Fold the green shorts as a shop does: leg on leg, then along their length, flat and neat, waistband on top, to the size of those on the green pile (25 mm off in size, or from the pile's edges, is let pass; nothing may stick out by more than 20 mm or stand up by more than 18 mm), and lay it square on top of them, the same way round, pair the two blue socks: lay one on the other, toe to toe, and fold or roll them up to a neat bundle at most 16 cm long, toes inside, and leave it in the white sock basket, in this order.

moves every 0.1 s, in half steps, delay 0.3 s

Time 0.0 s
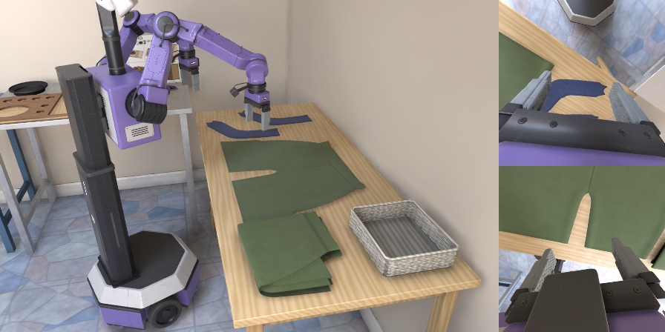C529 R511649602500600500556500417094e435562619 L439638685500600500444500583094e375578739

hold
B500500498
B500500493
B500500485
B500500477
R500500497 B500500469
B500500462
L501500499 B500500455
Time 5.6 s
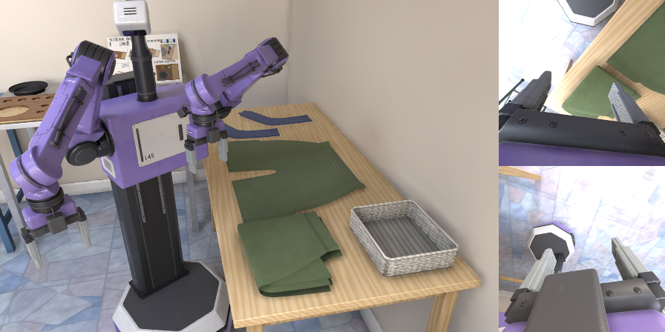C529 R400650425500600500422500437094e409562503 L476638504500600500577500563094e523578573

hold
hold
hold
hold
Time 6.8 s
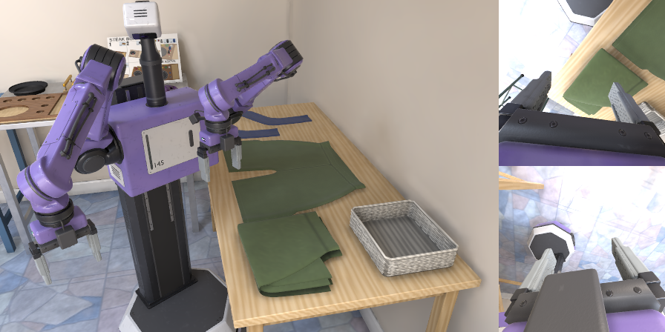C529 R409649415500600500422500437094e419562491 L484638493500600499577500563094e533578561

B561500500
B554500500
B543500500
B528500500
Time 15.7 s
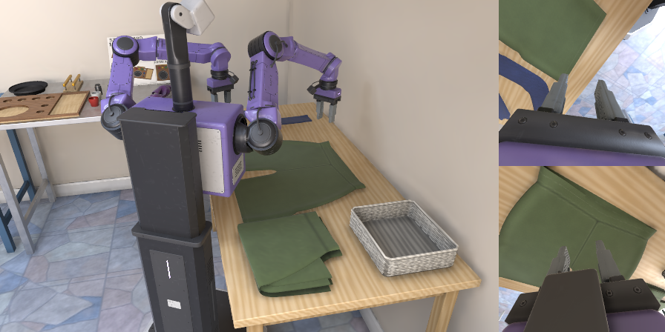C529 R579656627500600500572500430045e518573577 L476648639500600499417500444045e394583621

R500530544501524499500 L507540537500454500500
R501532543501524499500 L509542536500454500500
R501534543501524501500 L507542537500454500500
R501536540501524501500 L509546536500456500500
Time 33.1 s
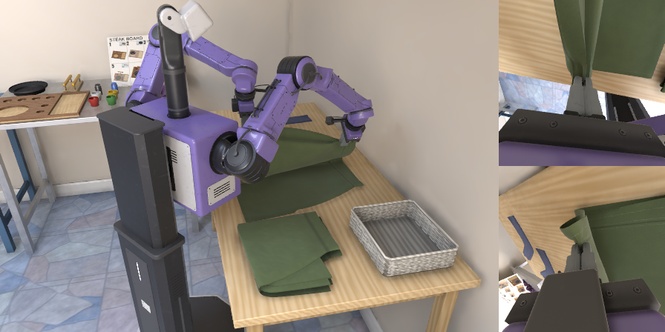C529 R593670601492583556511556418006e538580531 L500645579498599516512516402004e432571614

R473498568500488500500e496530528 L480498532500488500500 B495500477
R475498567500490500500e496530528 L481500529501488501500 B496500478
R474500566500490500500e496530528 L482498528501490501500 B496500479
R475500564501490499500e496530525 L482500528499490501500 B496500480
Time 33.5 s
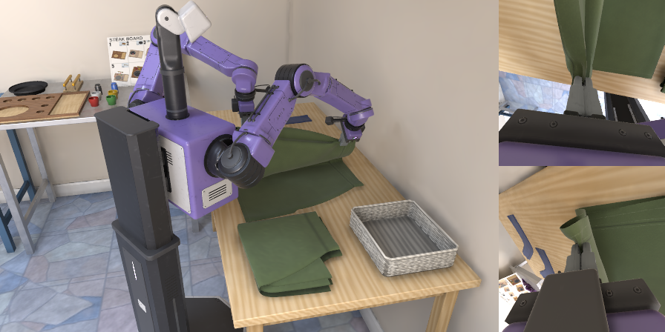C529 R593670602492583556512556418006e536585529 L500645580498599516513516402004e433571616

R475500561501490499500e498530524 L483500526499490501500 B496500481
R477500557501490499500e499530523 L482498525500490500500 B496500482
R477498554500492500500 L484498523501490501500 B497500483
R478500550500492500500 L485498522501490501500 B497500484
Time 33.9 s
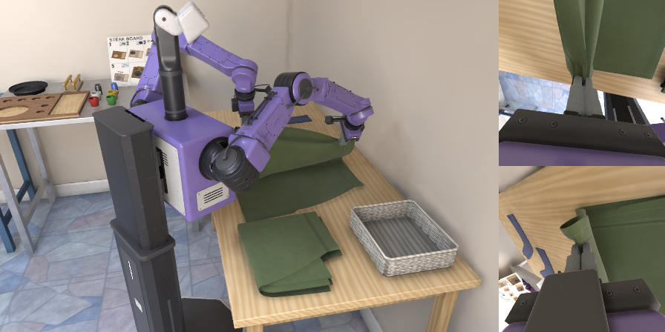C529 R592670603492583556512556418006e535590527 L500645580498599516513516402004e434571618

R480498549501492501500 L487500521501490501500 B497500485
R483500546500492500500 L487500521500492500500 B497500486
R481500542500492500500 L485500516500494500500 B497500488
R484500539501494499500 L485498516500494500500 B498500489
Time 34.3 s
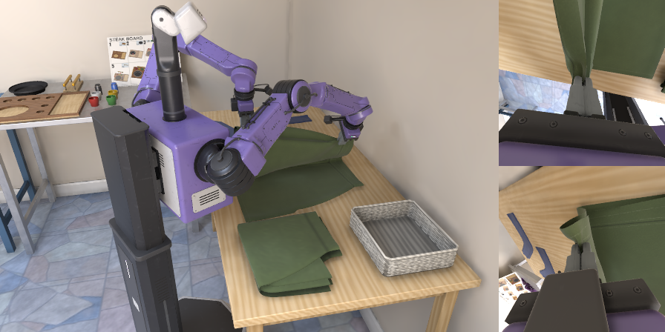C529 R592669604491583555512556418006e534595525 L499645580498599516514516402004e434572619

R485500536501494499500 L487500515500494500500 B498500491
R486498532 L490498515500494500500 B499500492
R486500529500496500500 L491500511500494503500 B499500493
R488500525500496500500 L490498510 B499500494
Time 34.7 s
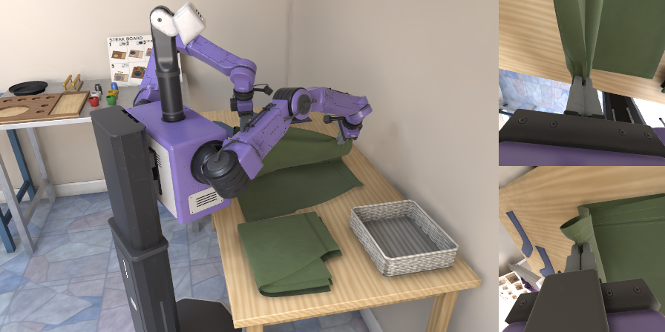C529 R591670605490583555513556418006e534600523 L499645581498599516515516402004e434573621

R491500519500496500500 L493498507501496501500 B499500496
R492500515 L493498507500496500500
R494498514500498500500 L494500505
R492500512500498500500 L493500504
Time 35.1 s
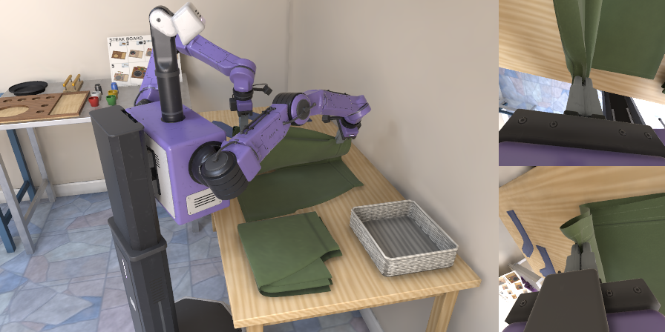C529 R590670607490583556514556419006e534604523 L498645582497599516516516403004e434573622

R495500510 L494500503
hold
hold
hold
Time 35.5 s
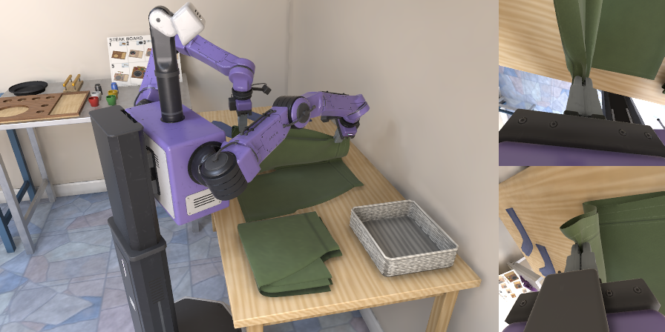C529 R589670609489583555515556419006e534606523 L497645582497599516517516403004e433573622

L500500500500500500500
R500500500
hold
Le513526523
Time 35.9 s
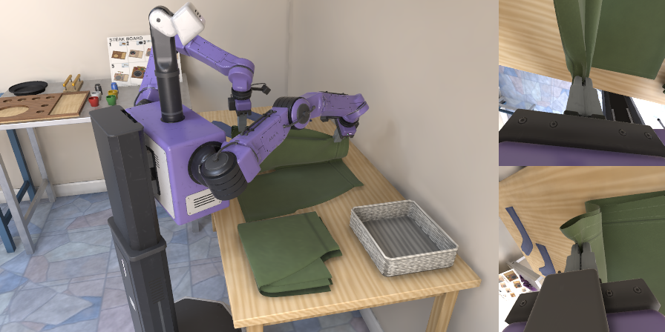C529 R588670610489583555515556419006e534606524 L497645583497599516517516403004e432573623

Le524550541
Le533570554
Le535574549
Le537574545
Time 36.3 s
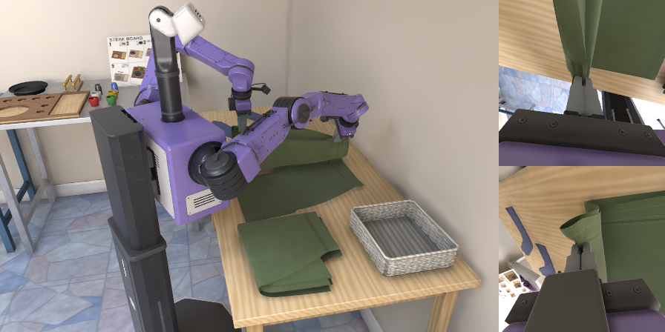C529 R588670610489583555515556419006e534606524 L497645583498599516517516403004e432574623

Le537576540
Le536574532
L499500499e536574527
R502500493 L500502489501500501500e538552511
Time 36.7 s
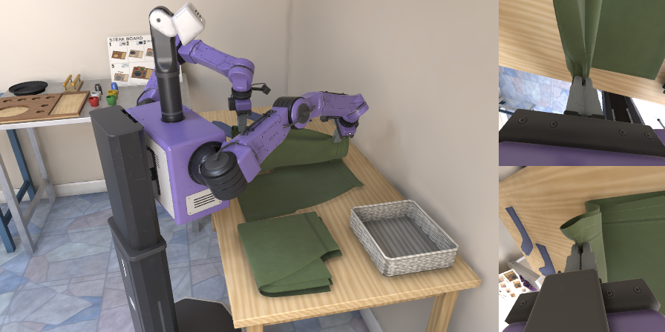C529 R588670610489583555515556419006e534606524 L497645583498599516517516403004e438586632

R502500485 L502504473504500502500e541524494
R504502472 L507510452507500502500e556502475
R506502462503502500500 L509514434510500502500
R509506456 L511520424511500503500
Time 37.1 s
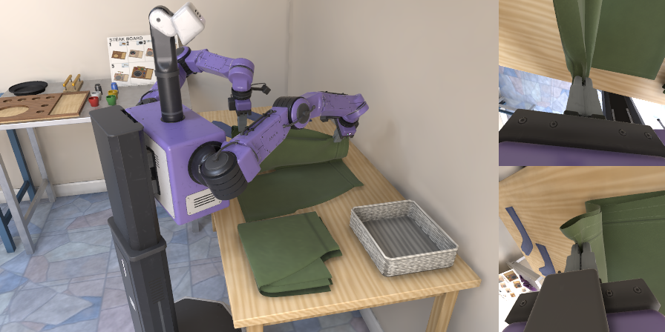C529 R588670609489583555515556419006e534606524 L497645583498599516518516403004e444598637

R507510455 L513526423511498503500
R507516458 L511534424513498502500
R507520458 L511540427513500502500
R507524461 L508544430513500502500
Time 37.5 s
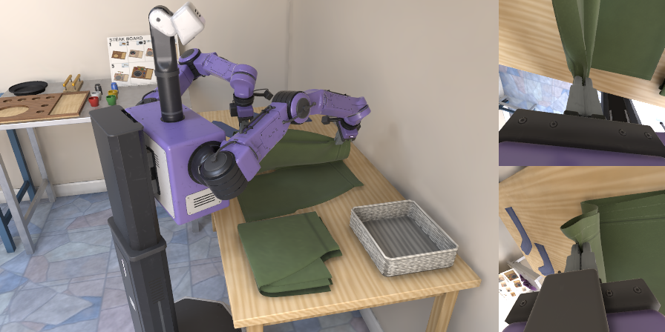C529 R589670604489582556515557419006e533601522 L499647574497598521517521404004e454597632

R506526462 L508548432514500503500
R507528463 L508552435514500503500
R506530465 L509556437513500502500
R507532466 L508560441513500502500
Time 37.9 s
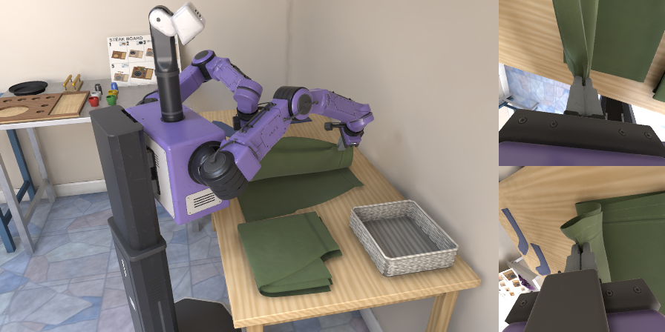C529 R590673597489582556515557419006e534597519 L501653561495596528517528406004e467597621

R507532469 L508562444511500503500
R507534472 L508566449514500503500
R507536475 L507568452513500502500
R505540476 L506572456513500502500
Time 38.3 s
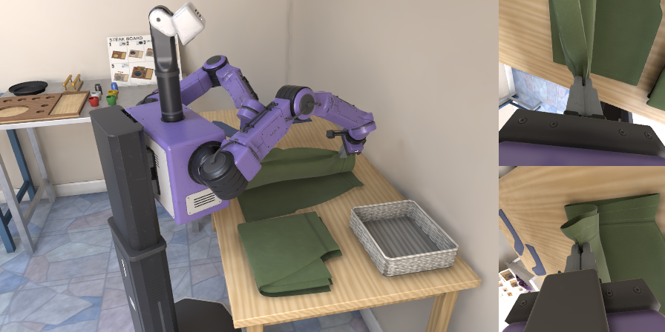C529 R591678591489582556515557419006e536596517 L503662551494593535517536408004e478600610

R505540479 L506574462510500502500e533554447
R505542482 L503578468507500502500e529558454
R503542486 L502580473504500502500
R503544489e507522504 L502582479
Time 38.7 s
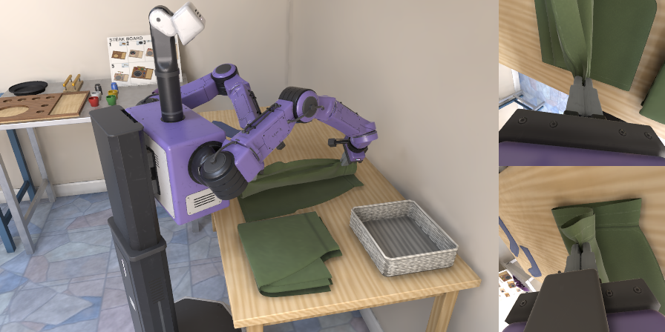C529 R592684587489582556515557419006e538597515 L505673543493590543517543411004e485604598

R503542492 L501582483501500501500
R503540494 L499572490
R503530500 L500558494
R501520501 L499538499
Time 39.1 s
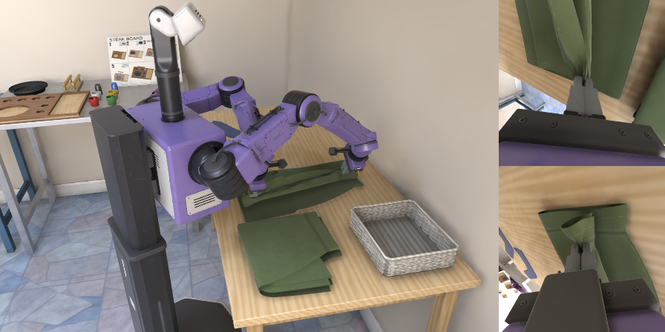C529 R593691584489582556515557419006e540600515 L505686538492588546516547413004e490614591

R501510501 L499520499
hold
hold
hold
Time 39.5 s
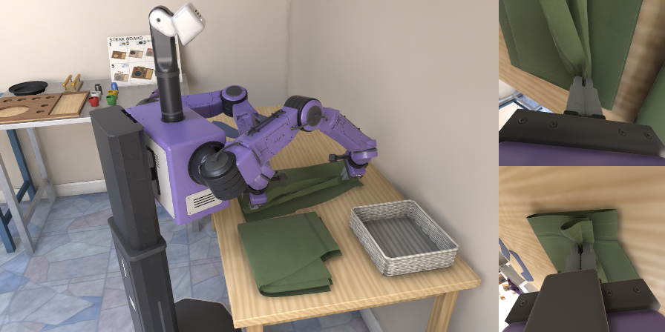C529 R593697583489582556515557419006e541604515 L506696537491588546516547413004e491620588

hold
R501498499497500497524 L500500500497500500526
R501494499494500497500 L499496499
R500492497492500497500 L501494499494500500500
R500492497492500497500 L502494496494500500500
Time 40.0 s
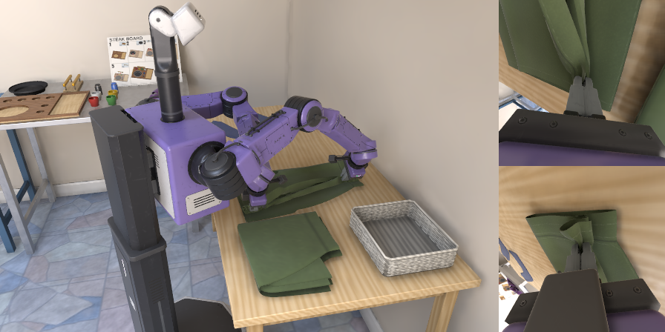C529 R593697583489582556515557419006e541604515 L506697536492588546516547413004e491621588

R500494492490500498500 L502496493492500500500
R502498485487500498500 L502500487490500498500
R505502476480500496500 L504502480486500497500
R507502469476500495500 L505502473480500496500
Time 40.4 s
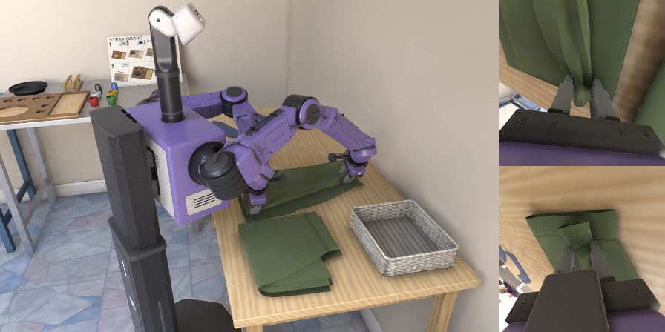C529 R593696583491584553516554417030e540603516 L506696536492589544516545412030e491621589

R507502461473500495500 L505500470477500496500
R507500458472500496500 L505500468475500496500
R506500454472500496500e488494508 L505498468476500495500
R509500454475500496500e493494504 L504496466476500495500
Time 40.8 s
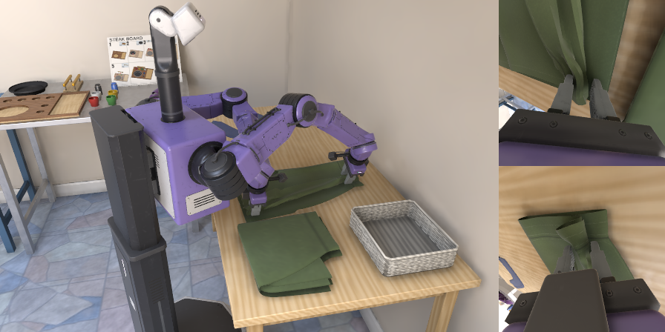C529 R594696579492589545517546413030e537602518 L506697533493593537517538409030e491623591

R506498456477500496500e493490501 L505492470477500496500
R506494462480500496500e492488500 L504488475482500498500
R504482466485500498500e495482494 L502480482485500498500
R505470470487500498500e495476491 L501470486487500498500
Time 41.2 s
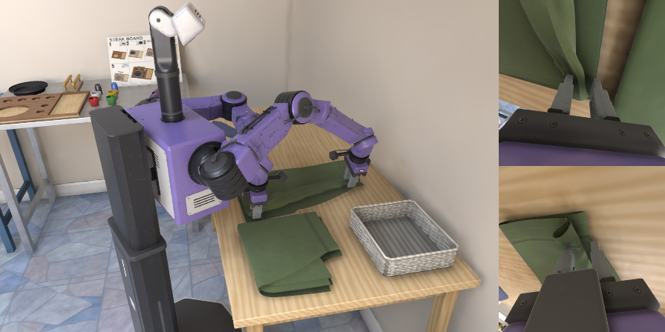C529 R595696572495595531518531407030e535601520 L507696528496597524517525405030e490627594

R504456475490500498500 L502462490490500498500
R502452482490500498500 L500456492492500500500
R500452489e493472487 L500456497492500500500
R500454494494500500500e496476487 L500456500490500498500
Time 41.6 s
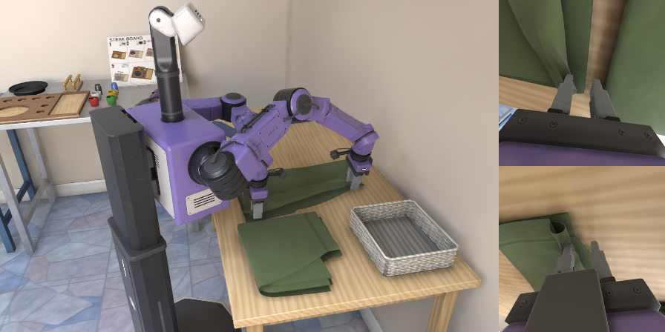C529 R596694566496598522518522404030e534598519 L508693524497599514518515403030e489629597

R500456500e496478487 L500458506490500498500
R500456500496500498500e492480494 L498458507490500498500
R499456501496500498500e489482497 L498456513490500498500
R499456501 L498456515490500498500
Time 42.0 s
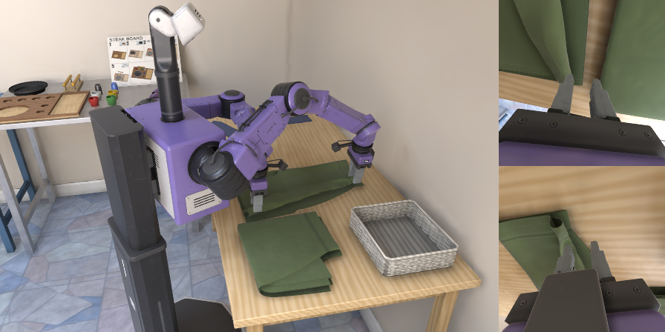C529 R597686563497598517518517403030e533593518 L508686523498600509518509402030e488627599

R499462501497500500500 L497462517490500498500
R500470500 L497470514
L498482510
hold
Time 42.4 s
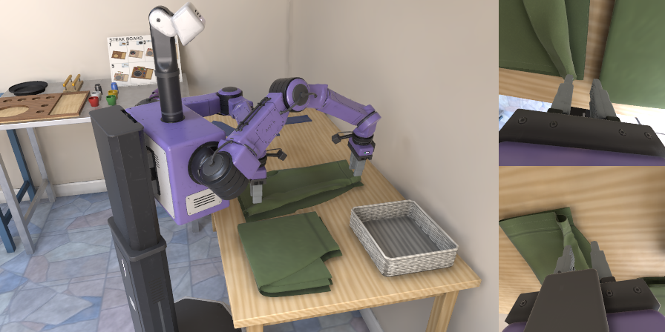C529 R597679563498599515518515403030e531590517 L508679525499600503518503402030e486625604

hold
hold
R493500501497494500540 L499498520500494500530
R483500505496488498540 L497496544500486500500
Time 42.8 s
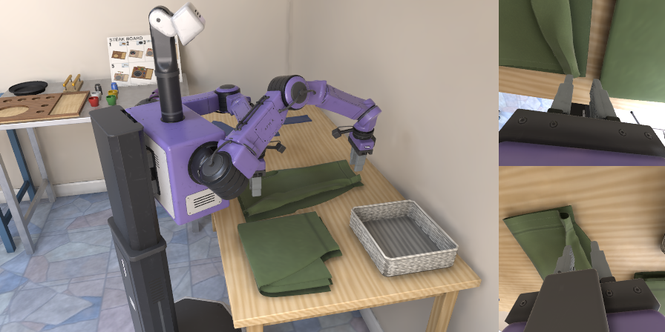C529 R597675563498599514518514403030e531589516 L507675527500600500518500402030e485624607

R470500509494478497540e492486497 L497492576500478500500
R459500511494472497531e490480493 L496490602500470500500
R453500514493468498500e490478490 L499490613500466500500
R450500514492466497500e486480497 L499490616500466500500
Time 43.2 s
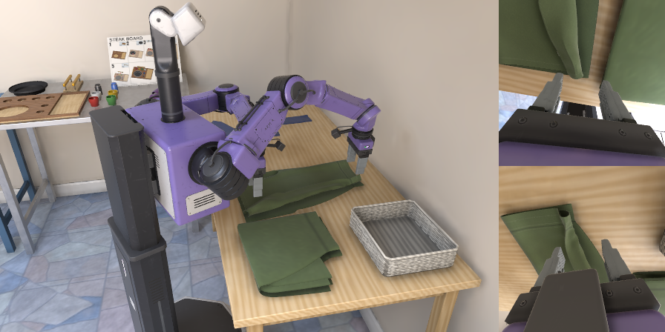C529 R595675564498599513522513403070e530589517 L507675531500600500522500402060e484624610

R450502514492466497500e485484498 L502492613500466500500
R450504514492466497500e486484497 L503494612500464500500
R450504514492466497500e490486493 L506496609500464500500
R451504515492466497500e492486494 L506496606501464501500
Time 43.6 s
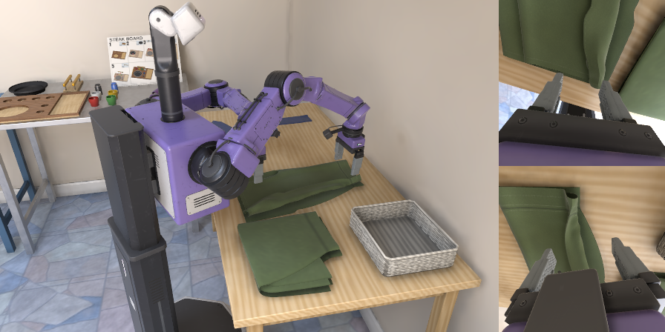C529 R588675566498600508540509409094e528585516 L507673549500600500540500408060e474624623

R450506514492464497500e489488497 L509496601501466501500
R450506517493464498500e489490500 L509496598501466501500
R447506516494464497500e492488497 L514498594500464500500
R448506518496462498500 L515500593500462500500
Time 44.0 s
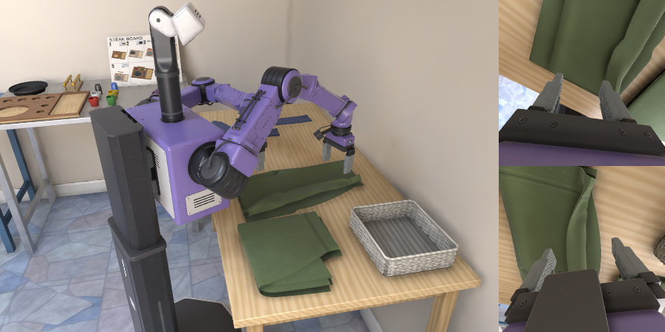C529 R579676568499600503557503418094e526583515 L507672567500600499558499418060e460625635

R446508518497458500500 L516502591501462499500
R445508521500456500500 L519504591501462499500
R443510523500454500500 L521506590503462500500
R442512526500454500500 L525508589500460500500
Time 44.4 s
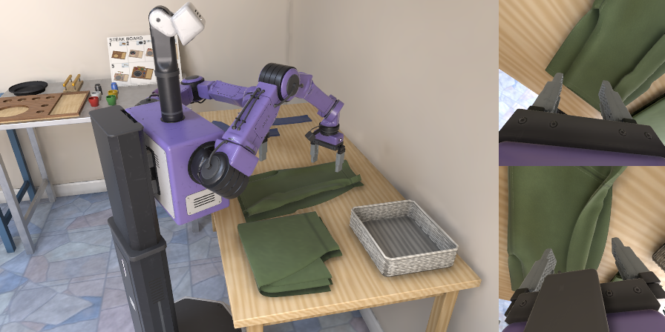C529 R571677571500600500573500432094e524581514 L509672583500600499573499432060e450625641

R442516526500454500500e496500504 L527510587500460500500
R442520526500454500500e504504499 L529512585500460500500
R443522523500454500500e507504499 L531512580501460501500
R445522521500454500500 L531512575501460501500
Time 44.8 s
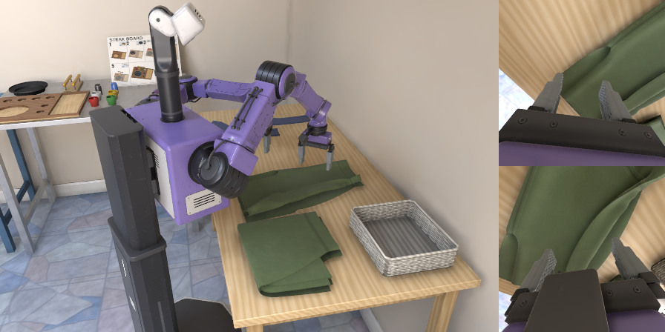C529 R561679574500600500589500454094e522579515 L512673598500600499587499450060e443625643

R449524515500454500500 L532512566501460499500
R451526512500454500500 L532512558501462499500
R454530507500456500500 L531512548501460499500
R457534501500460500500 L530512538500460500500
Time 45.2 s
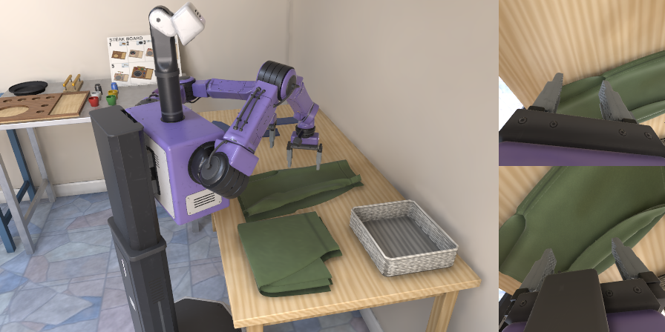C529 R552682578501600500598499479094e522580515 L517675612500600499596500472060e440626644

R463544496500466500500 L530514529500456500500
R468550495500472500500 L529514522500456500500
R475550496500478500500 L523512516501462499500
R480540496501484501500 L518510511501470499500
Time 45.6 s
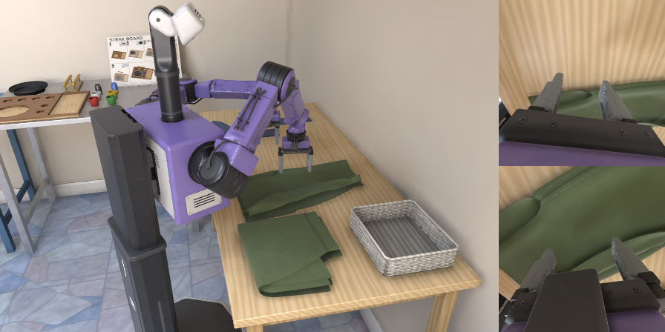C529 R544687579501600500600499504094e522581516 L522677620500600500600500495060e441627644

R489526497 L511506506500482500500
R494512497500496500500
hold
L500500500
